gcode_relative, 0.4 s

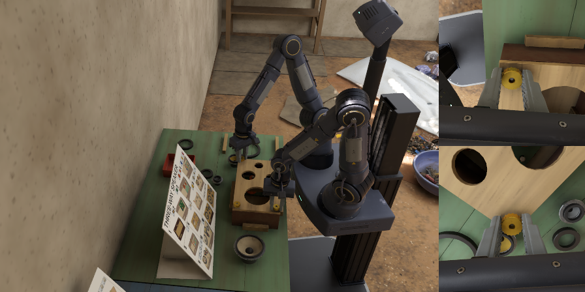R 383 -155 112, 0 0 -100, 86 51 0, 24. L 303 140 111, 0 0 -100, 96 -27 0, 24. Base. Camera 655 1145 1209, -10 -78 -61, -99 13 1

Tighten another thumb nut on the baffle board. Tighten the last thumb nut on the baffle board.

T1 G91 G1 X0.0 Y0.3 Z-0.2 A0.0 B0.0 C-44.8 S0.0
T2 G91 G1 X0.0 Y0.0 Z0.0 A-0.2 B0.3 C-45.6 S0.0
